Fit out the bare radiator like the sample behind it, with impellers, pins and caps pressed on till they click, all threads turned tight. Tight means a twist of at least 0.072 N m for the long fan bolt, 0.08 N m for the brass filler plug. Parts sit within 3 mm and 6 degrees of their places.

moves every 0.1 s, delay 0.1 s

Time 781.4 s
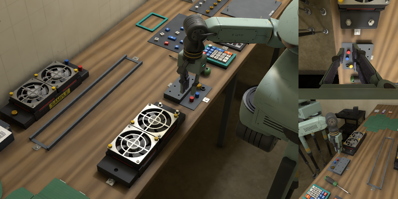C543 R533736517500600500416500555022e623688517

R508525515
R503523505
R500515500
R499508500
hold
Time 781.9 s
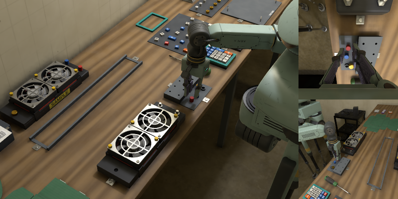C543 R535746521500600500416500555022e625693516

hold
hold
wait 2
R500506499
R500511499
R500512499
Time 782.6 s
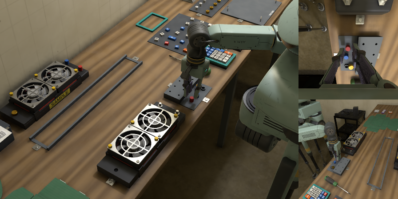C543 R535748521500600500416500555022e625694517

R500510500
R501507500
hold
R500501500
R499500500500500500485
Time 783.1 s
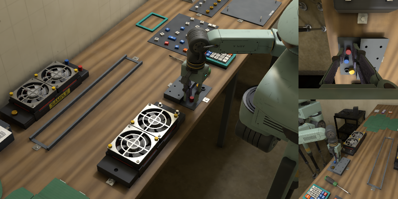C543 R536751521500600500416500555022e626696517

hold
R500500500
hold
hold
hold
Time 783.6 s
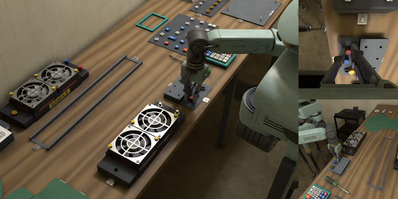C543 R535751521500600500416500555014e625696517

hold
hold
hold
hold
R500490500
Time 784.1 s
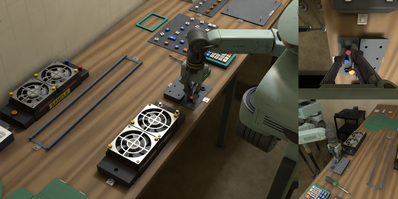C543 R535751521500600500416500555013e625696517

R500480500
R500473500
R499472498
R494470491
R488470482
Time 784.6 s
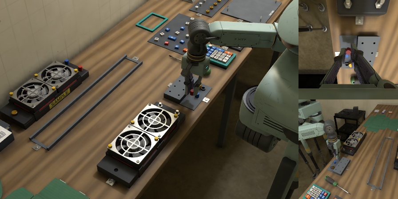C543 R535740520500600500416500555013e624689516

R481478471
R477490465
R476497463
R478499466
R483499473
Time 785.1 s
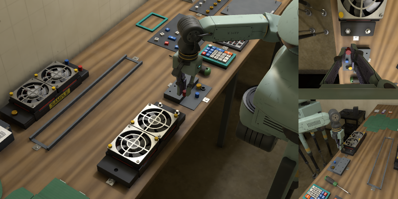C543 R526732506501600501416500555013e614681520

R488499482
R494501491
R498503497
hold
hold
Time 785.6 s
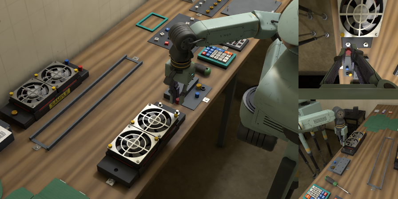C543 R520732497500600500416500555013e607678522

hold
hold
hold
R501506500
R501512499
R501516500
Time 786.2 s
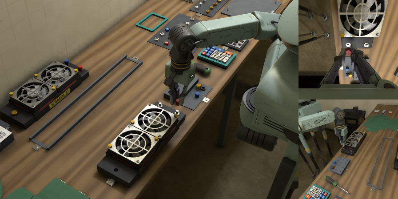C543 R521735497500600500416500555013e607679522

R500515500
R500512500
R500509500
R500507500
R500506500
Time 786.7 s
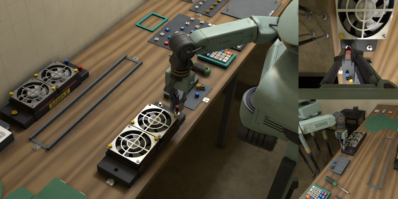C543 R521741497500600500416500555013e607682523

R500507500
R500509500
R500510501
R500508500
R500509500
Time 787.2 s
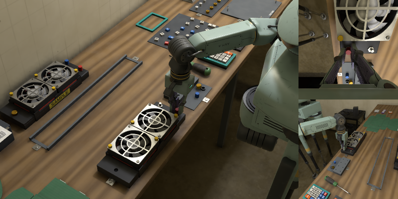C543 R520744497500600500416500555013e607683524

R500512501
R500514501
R501514501
R500509501
R500503501
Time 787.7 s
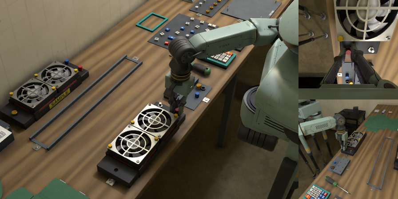C543 R521744497500600501416499554013e607683524

R500500501
R500498501
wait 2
R500499501500500500510
R500500501
hold
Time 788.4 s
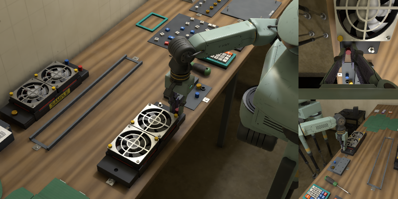C543 R521744497500600500416500554018e607683524

R500500500
R500494499
R501487500
R502481502
R505479507
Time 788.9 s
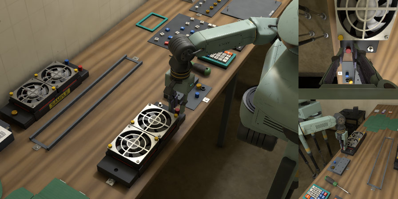C543 R521740497500600500416500554023e608682523

R513484519e519499491
R522491531e529506488
R527497539
R528500541
R528502541
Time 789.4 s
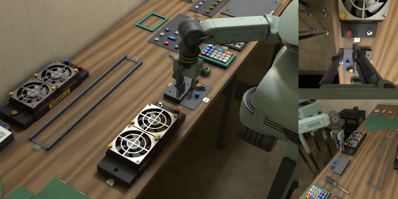C543 R530735511500600500416500554023e621686517

R527505538
R521514529
R513522519
R506524509
R502521503
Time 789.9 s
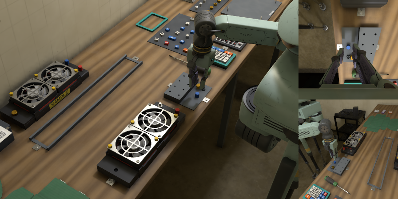C543 R541740526500600499416500554023e629693514

R500514500
R500507500
hold
hold
hold
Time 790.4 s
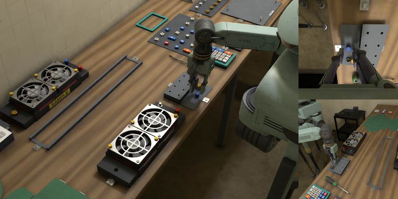C543 R541746527500600500416500554023e630696514

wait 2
R500506500
R499511500
R499513500
R500510500
R500507500
R500503500
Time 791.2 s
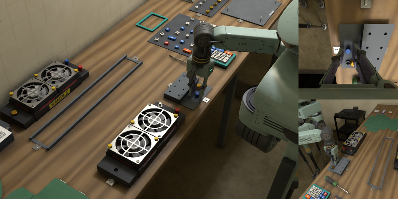C543 R541751527500600500416500554023e630698514

hold
R500500500500500500483
hold
hold
hold
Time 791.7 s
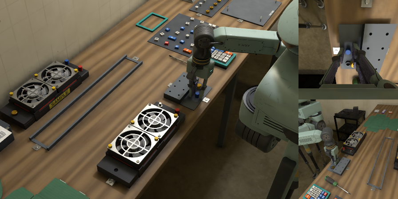C543 R541752527500600500416500554019e630698514

hold
hold
hold
hold
hold
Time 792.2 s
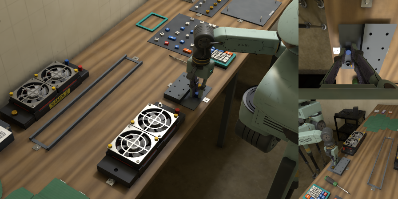C543 R541752527500600500416500554014e630698514

hold
R500490500
R500480500
R500473500
R498470499
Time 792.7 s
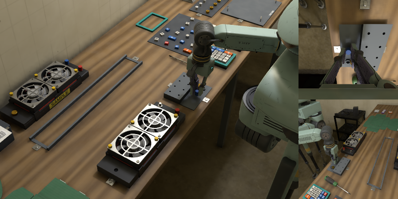C543 R541746527500600500416500554013e630695514

R489468494
R478470487500500500500
R467480481
R460492478
R457498477
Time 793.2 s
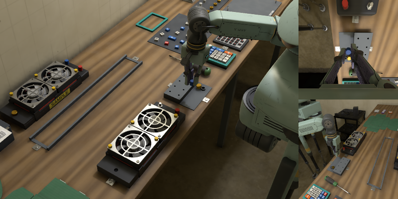C543 R531732521500600500416500554013e617685519

R458499476
R460499477
R462499479
R470499484
R480500489
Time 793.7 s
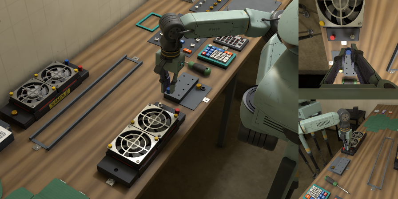C543 R511732510501600500416500554013e599680525

R490501494
R497502498
R500502500
hold
hold
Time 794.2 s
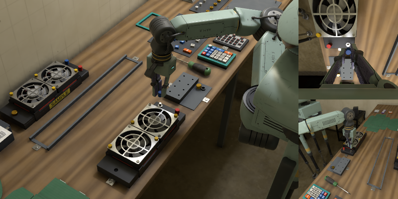C543 R506733507500600500416500554013e594679526

hold
hold
R500506500
R501512500e502501500
R501515500
R500515500
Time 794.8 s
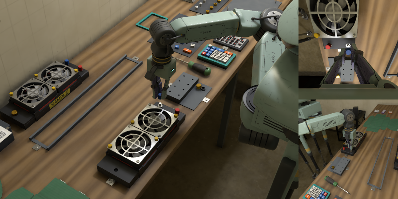C543 R506737507500600500416500554013e594680526

R500513500
R500510500
R500507500
R500506500
R500506500
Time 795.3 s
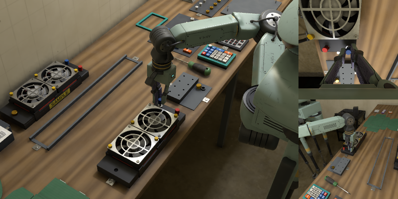C543 R506741507500600500416500554013e594682527

R500508500
R500508500
R500508500
R500509500
R500512500
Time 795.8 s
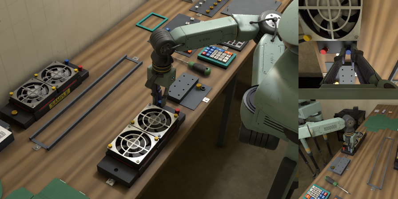C543 R506744507500600500416499554013e594683528

R500514501
R500514501
R500509501
R500503501
R500500501
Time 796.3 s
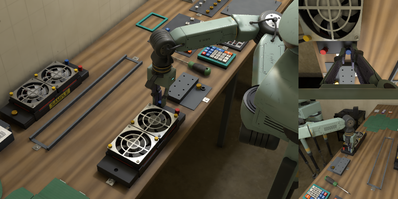C543 R506744507500600500416500554013e594683528

R500498501
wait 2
R500499501500500500510
R500500501
hold
R500499500
